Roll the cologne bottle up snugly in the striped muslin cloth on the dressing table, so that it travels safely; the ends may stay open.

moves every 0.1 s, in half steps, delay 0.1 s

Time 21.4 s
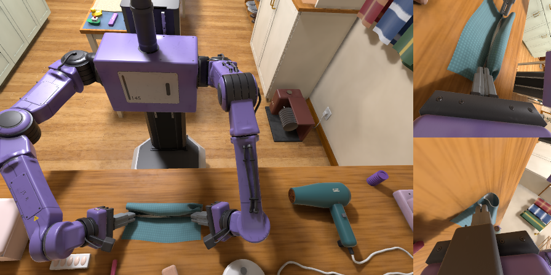C555 R456684298557569545499446584002e380635343 L504684298433569529480446582002e529601353

L500500502502502500500
hold
hold
hold
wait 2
R500500500500500500510 L500500502500500500510
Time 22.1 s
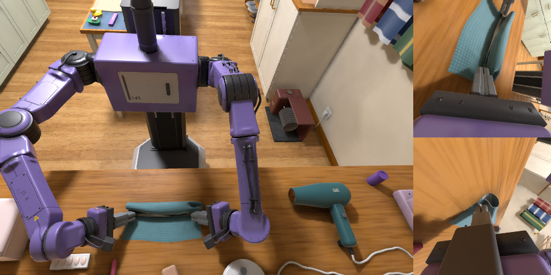C555 R456684299557569545499446584002e379635344 L504684299434569530481446582002e529602352

R500500500500500500508 L500500502500500500508
hold
L500500500
hold
hold
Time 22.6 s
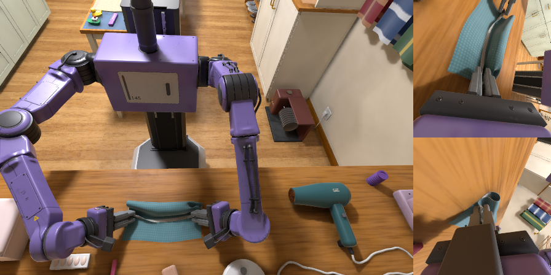C555 R456684299557569545499446584010e379635344 L504684299434569530480446582009e529602352

R493486495494500499506 L509486496493500497507
R480462484480500500500 L524462489480500494500
R475446479469494501503 L535440484470500492525
R480442484466484501500 L540426485465502491500
R495452497466474503500 L539422491465506491528
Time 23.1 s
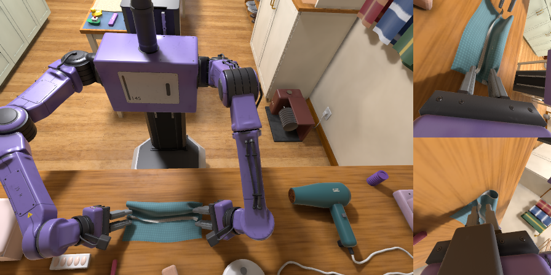C555 R454680297556572540498453588019e377632345 L507680297435572524479453586038e529597355

R508464507469466507500 L538422496466508493500
R517474513471460508503 L535422501468510493529e491444551
R522480516474458510500 L533422503468510493500e491446551
R525486519474458510500 L525434503474508493500e491458543
R527492521475458509500 L517456502e496474528
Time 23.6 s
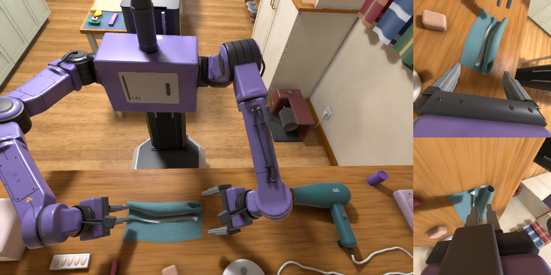C555 R455672298543583534476474594022e380623345 L515663296440580508483478596094e528583367

R529498520475458509500
R529502518474458510500 L502494502498502500500
R531504520474458510504 L500500500
R531504520473458508500
R531504522473458508505
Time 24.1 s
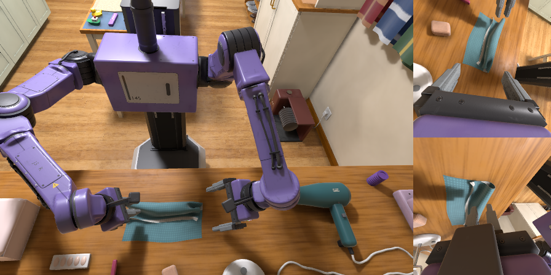C555 R461672302528592529451487586026e386618344 L516659296441581505484483597094e528582368

R531504522475458508500
R531504520475458509500
R531504518474458510500
R533504519474458510503
R533502517474458510500
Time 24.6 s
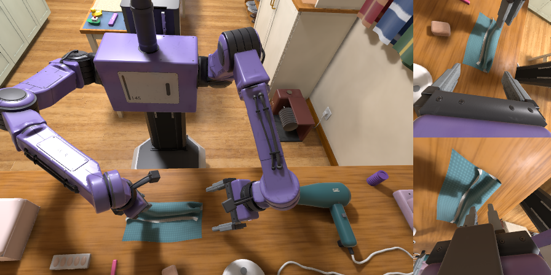C555 R467673306515597518428498570030e392614345 L516659296441581505484483597094e528582368

R533502519473458508500
R533502517473458508500
R533502519473458508503
R533502519475458509500
R534504517475458509500
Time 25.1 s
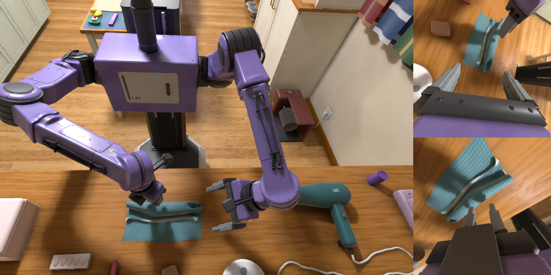C555 R474673309505600503411504546033e397610346 L516659297441581505484483597094e528582368

R534504517474458510500
R532508515474458510500
R530512514473458508500
R528518514475458508504
R527524512475458508500
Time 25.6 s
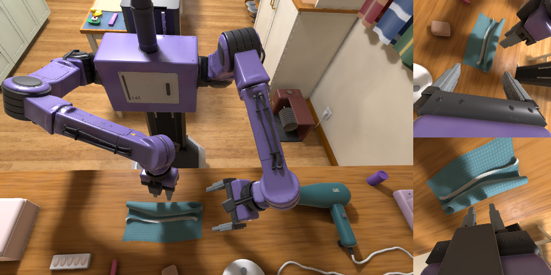C555 R481675312500599485402503517033e402607347 L516659297441581505484483597094e528582368

R523522509479466507500
R513514505485478505500
R507506503
hold
hold
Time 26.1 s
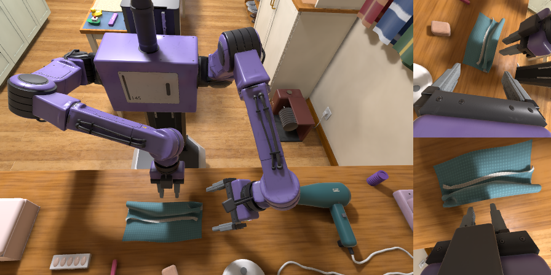C555 R484678314500597474400500499037e404606347 L516659297441581505484483597094e528582368

hold
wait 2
R500514498
R499528496
R500534490
R499528486
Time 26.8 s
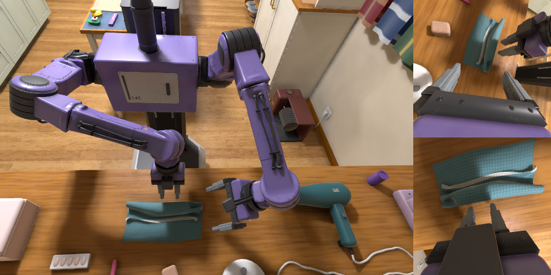C555 R484681313500597474400499499037e405608347 L516659297441581505484483597094e528582368

R500510480
R500494473
R501484465
R502482461
R501484457
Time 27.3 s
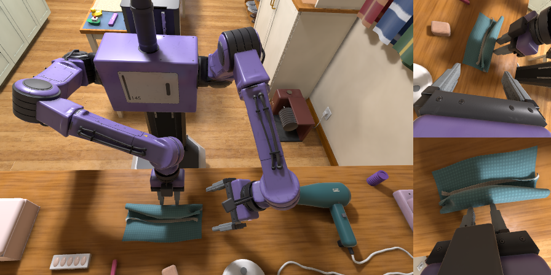C555 R484681308500597474400500499037e406609346 L516659297441581505484483597094e528582368

R500486453
R501488451
R501492449
R501494449
R501496447
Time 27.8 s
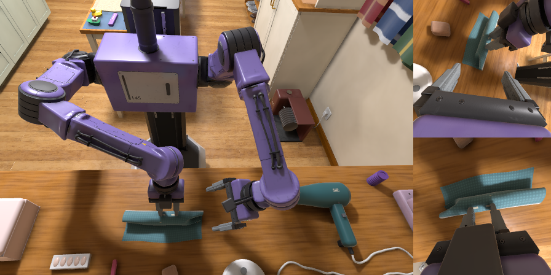C555 R484679298500597474400500499037e409611346 L516659297441581505484483597094e528582368

R501496447
R501494447
R501496447
R501496451
R501500465
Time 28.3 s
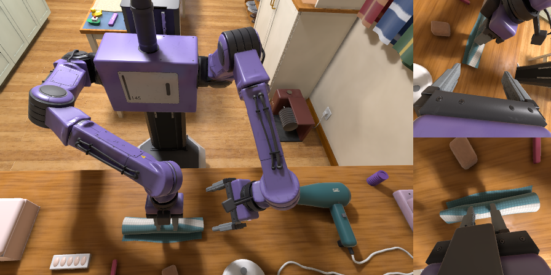C555 R484678287500597474400500499037e414614345 L516659297441581505484483597094e528582368

R502496481
R499484496
R500470510
R498470537
R498484564
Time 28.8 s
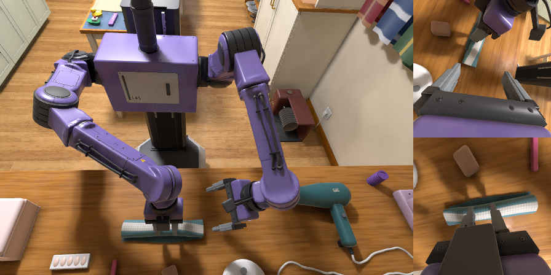C555 R484674287500597474400500499037e414612346 L516659296441580505484483597094e528582368

R498510574
R499530568
R498532546502500500500
hold
hold
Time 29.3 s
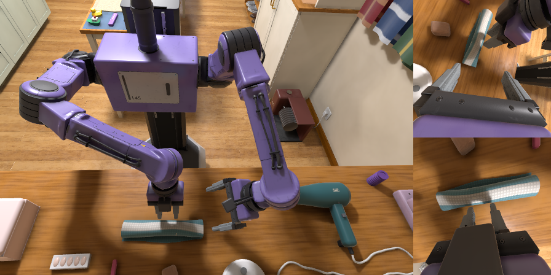C555 R484678298500597474400500499037e409610346 L516659296441580505484483597094e528582368

R501502504
hold
hold
R500512498
R501524494
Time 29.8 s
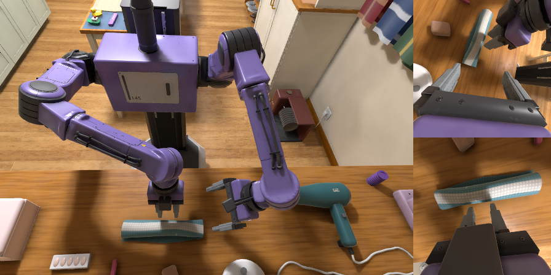C555 R484678298500597474400500499037e409610346 L516659297441581505484483597094e528582368

R500526490
R501520485
R502506479
R502494471
R501488465
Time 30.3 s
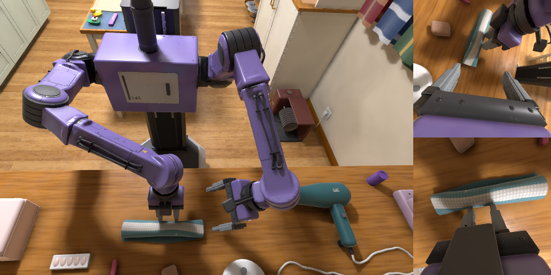C555 R484681295500597474400500499037e410613345 L516659297441581505484483597094e528582368

R500486461
R501490457
R500492455
R500492453
R500494455
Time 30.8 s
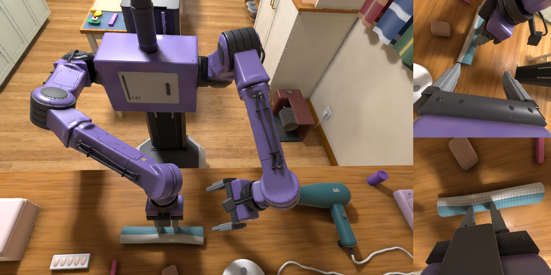C555 R484679287500597474400500499037e414615345 L516659297441581505484483597094e528582368

R501496467
R500500482
hold
hold
hold
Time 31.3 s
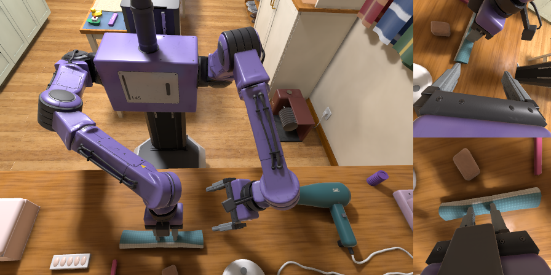C555 R485678283500597474400500499037e416616345 L516659297441581505484483597094e528582368

hold
R500486500
R499468504500500500517
R500448520
R499434541500500500526
R499428560
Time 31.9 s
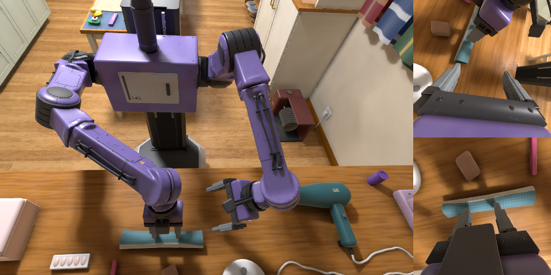C555 R485672285501597474400500499074e415612346 L516659296441580505484483597094e528582368

R497424570500500500520
R498424574
R497428572
R499448553
hold
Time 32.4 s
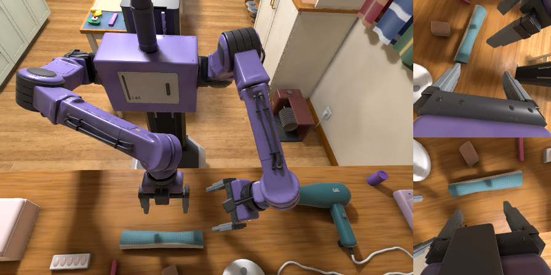C555 R484657299501596474400500499094e409601350 L516659297441580505484483597094e528582368

hold
R498498502
hold
hold
hold
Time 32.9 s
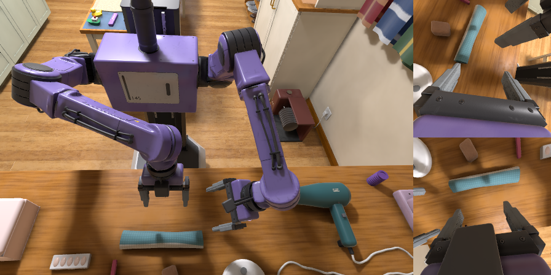C555 R484656300501597474400500499094e408600351 L516659297441581505484483597094e528582368

hold
hold
hold
hold
hold
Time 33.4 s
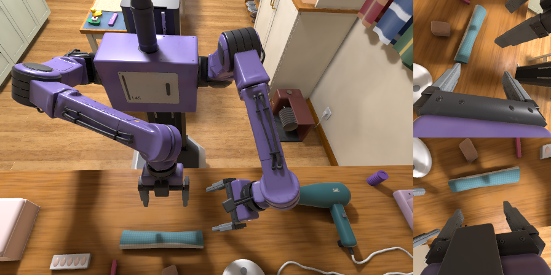C555 R484656300500597474400500499094e408600351 L516659297441581505484483597094e528582368

done
